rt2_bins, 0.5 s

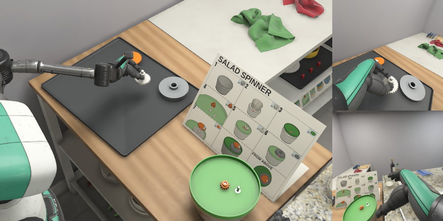R 481 -305 1242, 38 69 -62, 92 -20 34, 96, tips 15 -12 123, 21 106 124, 4 106 125, -13 107 122, -28 104 102. L 545 444 1006, 66 -10 -74, -20 -98 -4, 7, tips 15 -30 124, 16 -58 126, 7 -45 63, -10 -43 56, -22 -42 51. Base. Camera 149 -546 2035, 30 58 -76, 90 -44 1

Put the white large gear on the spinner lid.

0 128 128 128 128 128 128 0 128 128 128 128 128 128 128 128 128 128 128 128 128 128 128 130 38 140 129 128 86 255 128 128 128 128 128 128 128 128 128 128 128 128 128 128 128 128 128 128
